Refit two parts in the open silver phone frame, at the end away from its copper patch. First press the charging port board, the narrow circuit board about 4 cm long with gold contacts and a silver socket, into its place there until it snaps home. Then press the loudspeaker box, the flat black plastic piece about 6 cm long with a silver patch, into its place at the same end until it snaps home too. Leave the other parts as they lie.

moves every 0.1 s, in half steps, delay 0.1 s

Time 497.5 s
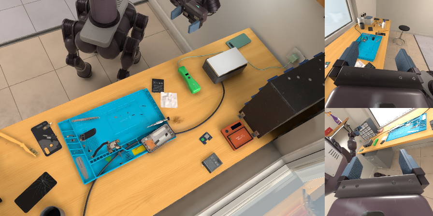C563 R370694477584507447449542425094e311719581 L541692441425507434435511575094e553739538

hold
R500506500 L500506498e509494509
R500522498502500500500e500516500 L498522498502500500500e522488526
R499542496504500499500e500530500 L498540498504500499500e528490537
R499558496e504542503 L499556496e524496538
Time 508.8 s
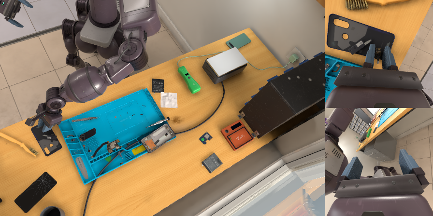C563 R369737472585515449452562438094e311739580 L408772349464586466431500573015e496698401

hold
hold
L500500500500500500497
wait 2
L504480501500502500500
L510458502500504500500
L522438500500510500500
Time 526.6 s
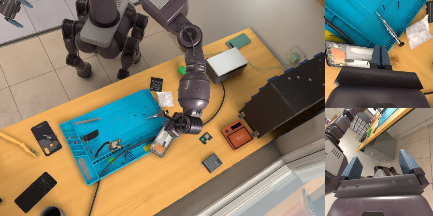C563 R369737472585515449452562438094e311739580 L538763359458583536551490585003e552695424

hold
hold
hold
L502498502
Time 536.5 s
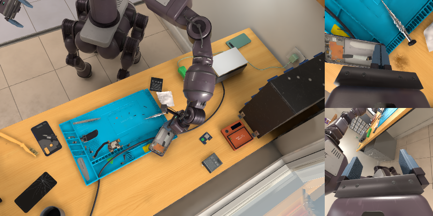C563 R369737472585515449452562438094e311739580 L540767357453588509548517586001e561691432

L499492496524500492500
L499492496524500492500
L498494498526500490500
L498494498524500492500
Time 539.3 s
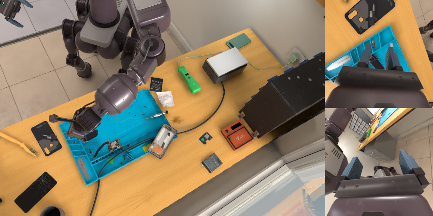C563 R369737472585515449452562438094e311739580 L437756343452587510517498599038e512694403

L403536488498490500500
L418550491498490500500
L442552493498490500500
L464542494
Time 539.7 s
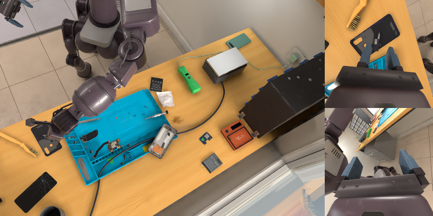C563 R369737472585515449452562438094e311739580 L416764340452587505509499600038e490701402

L484522497
L494510499
hold
hold
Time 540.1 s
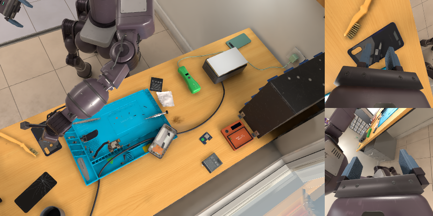C563 R369737472585515449452562438094e311739580 L412768340452588504507500600038e487703402

hold
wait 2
L502500500
hold
hold
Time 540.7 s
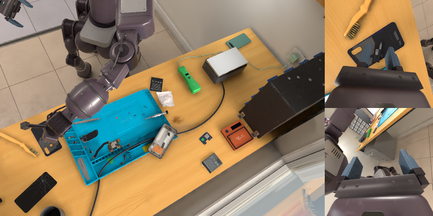C563 R369737472585515449452562438094e311739580 L412768340452588504507500600038e487703402

hold
L500502500500498500486
L498504500500496500500
L496508499500494500500
L494510501
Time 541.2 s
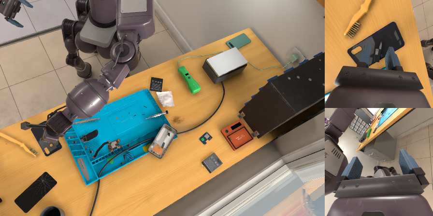C563 R369737472585515449452562438094e311739580 L412769340452588503506500600038e488703402

L496510501
L498508500
L500506500
L500506500
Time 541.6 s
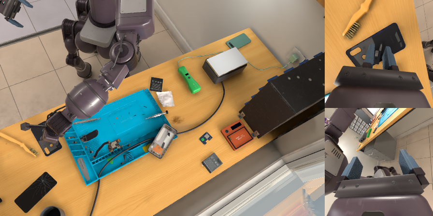C563 R369737472585515449452562438094e311739580 L412770340452588502504500600024e487704402

L500504500
L500504500500498500500
L500504500
L500504500
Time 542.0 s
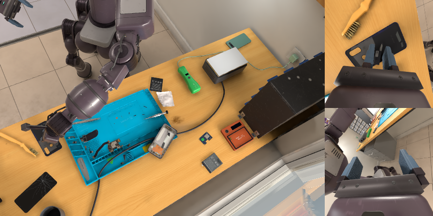C563 R369737472585515449452562438094e311739580 L412771340452588502504500600024e487704402

L500504500
L498504500
L500506500
L500500500
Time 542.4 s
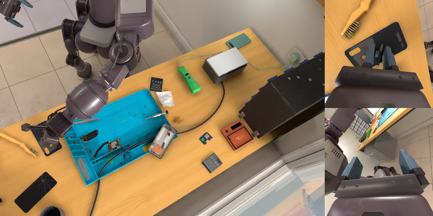C563 R369737472585515449452562438094e311739580 L412772340452588502503500600024e487705403

hold
hold
hold
hold
hold
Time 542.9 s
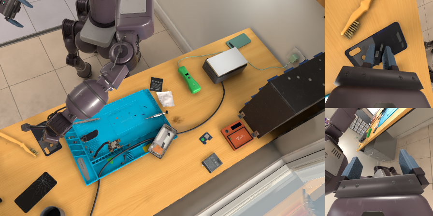C563 R369737472585515449452562438094e311739580 L412772340452588502503500600024e487705403

L500500500500500500489
hold
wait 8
L498500502
hold
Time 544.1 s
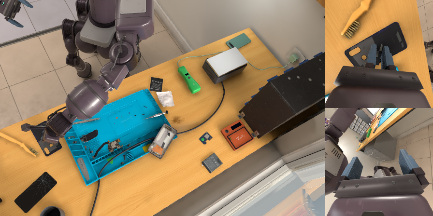C563 R369737472585515449452562438094e311739580 L412772340452588502503500600015e487705403

hold
hold
L504480501500502500500
L508456501
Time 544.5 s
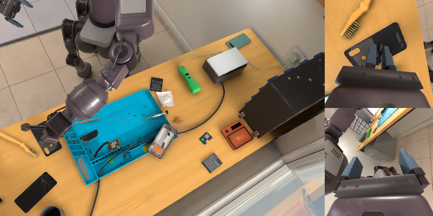C563 R369737472585515449452562438094e311739580 L412772340452588502504500600015e487705403

L522434502500504502500
L539434506502504500500
L564448506504506501500
L584466509506510501500
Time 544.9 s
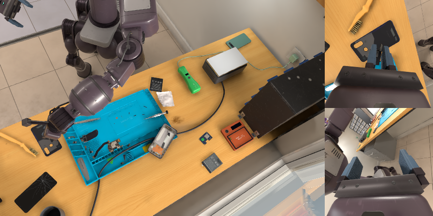C563 R369737472585515449452562438094e311739580 L417760341452588503506499600015e494698402

L602486510506512501500
L610496512506512501500
L613500512506512501500
L615500513506512501500
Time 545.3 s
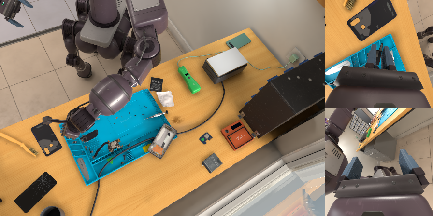C563 R369737472585515449452562438094e311739580 L437757343451587511513495599015e510696403

L616500511504512501500e575490522
L615502513504512501500e569490523
L615502513506512501500e565492527
L615502513506510501500
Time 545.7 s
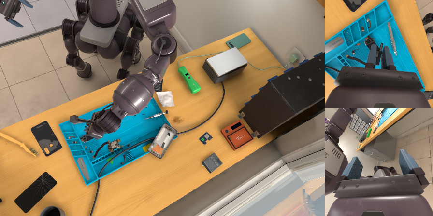C563 R369737472585515449452562438094e311739580 L463756346451585518523492597015e529694409

L616502511506510501500
L615502513506512499500
L615502513506512499500
L613502512506512499500
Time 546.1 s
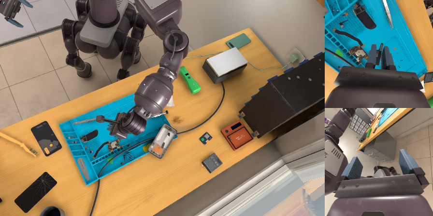C563 R369737472585515449452562438094e311739580 L486756349452584525530488595015e539693414

L615504513506512499500
L615502513506512499500
L615502513506512499500e522494516
L613502512506512499500
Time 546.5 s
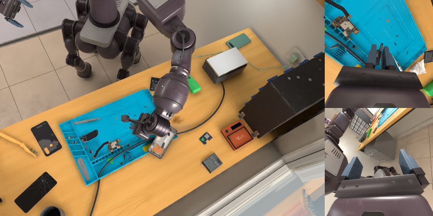C563 R369737472585515449452562438094e311739580 L506756352454583532536485592015e544694418

L615502513506512499500
L613504514506512499500
L605510513506510499500
L591516511504510499500
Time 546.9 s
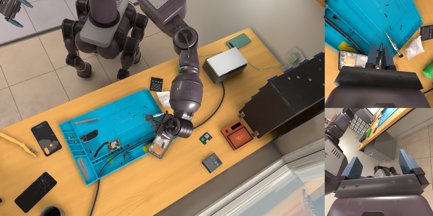C563 R369737472585515449452562438094e311739580 L531756355457581539544481588015e547695420

L568526507504508499500
L542528505504506499500
L518520503
L506508501
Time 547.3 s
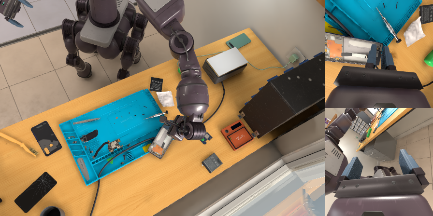C563 R369737472585515449452562438094e311739580 L541760356459580543548479585015e544699418

hold
hold
hold
hold
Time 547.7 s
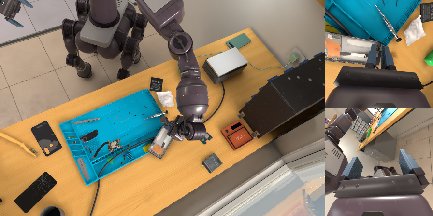C563 R369737472585515449452562438094e311739580 L541761356459580543548479585015e543700418

L500504498500502502500
L503506496502502502500
L501510496502502502500
L500508498502502502500
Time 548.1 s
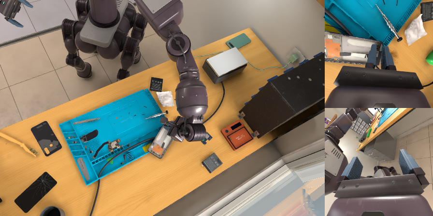C563 R369737472585515449452562438094e311739580 L541762355458580544549479585015e540701416

L500508500
L502506500
L500506500
L500504500
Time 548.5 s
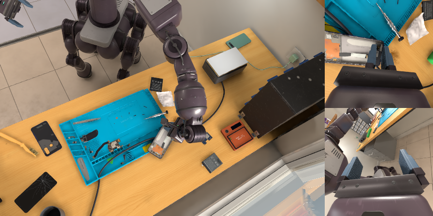C563 R369737472585515449452562438094e311739580 L541763355458579544550479584015e538703415

hold
hold
hold
hold
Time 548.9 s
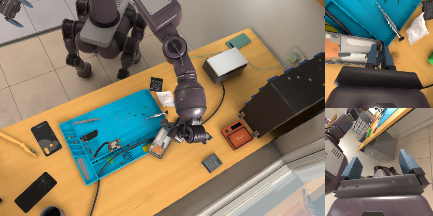C563 R369737472585515449452562438094e311739580 L541763355458579544550479584015e538703415

hold
L500500500500500500505
L500494500
L500490500
L500490500
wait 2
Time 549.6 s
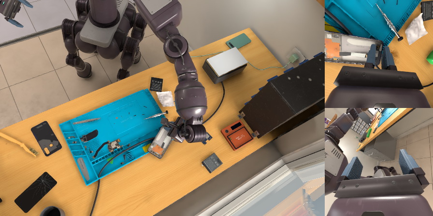C563 R369737472585515449452562438094e311739580 L541762355458579544550479584020e539702415

hold
hold
hold
L500500500500500500486
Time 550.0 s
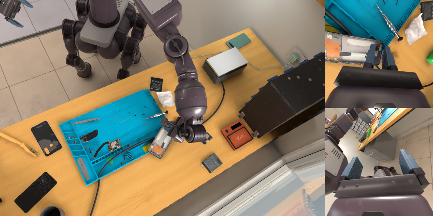C563 R369737472585515449452562438094e311739580 L541762355458579544550479584020e539702415

hold
hold
hold
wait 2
L498500500494502497500
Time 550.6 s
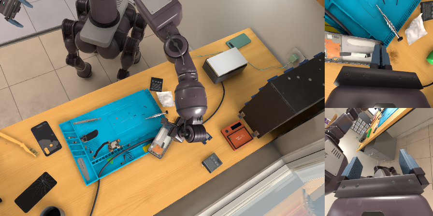C563 R369737472585515449452562438094e311739580 L541762355458579544550479584003e539702415

L492500499483502493500
L490498500475502492500
L491500503478502496500
L496504501486502500500
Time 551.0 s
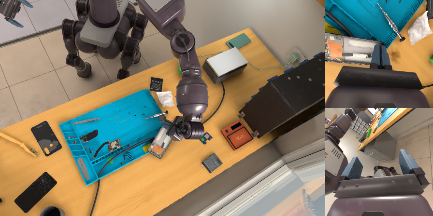C563 R369737472585515449452562438094e311739580 L540762355462584538550485585003e547697420

L500510502485500506500
L502506502478500509500
L501504504474500510500
L499506504474500510500
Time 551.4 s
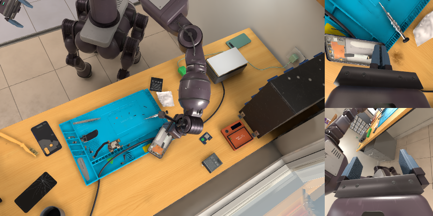C563 R369737472585515449452562438094e311739580 L540764356459588526551499586003e555694427

L499508504476498510500e532482529
L502506502476498508500
L502506502485500506500
L500510500493500503500
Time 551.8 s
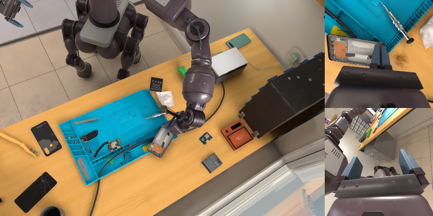C563 R369737472585515449452562438094e312739580 L540765357454588511550516585003e561691432

L500512498
L500510498
hold
hold
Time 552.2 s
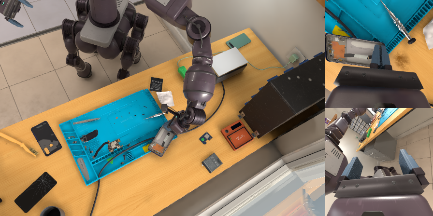C563 R369737472585515449452562438094e312739580 L540766357453588509550518585003e561692432

hold
hold
L500500498
L500494500502500500500
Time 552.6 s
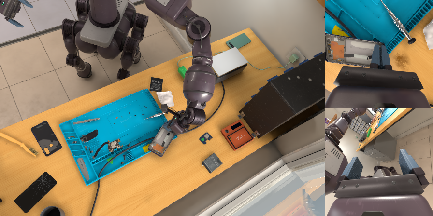C563 R369737472585515449452562438094e312739580 L540766357453588509550517585003e561692432

L500490498511500496500
L500490498517500493500
L497492495524502490500
L499494496526502490500
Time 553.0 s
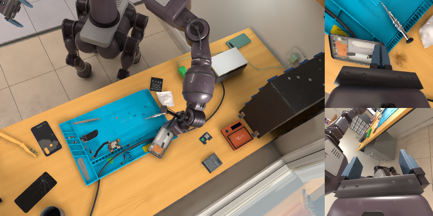C563 R369737472585515449452562438094e311739580 L540764357456588517550509586003e559692430

L499494494526500490500
L501494496524500492500
L498494498515500494500
L500490500507500497500
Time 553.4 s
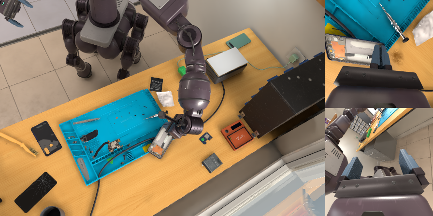C563 R369737472585515449452562438094e311739580 L540763356461587532551491586003e551695423

L500472502
L499452506500500500532
L495428515
L493410529500500500540
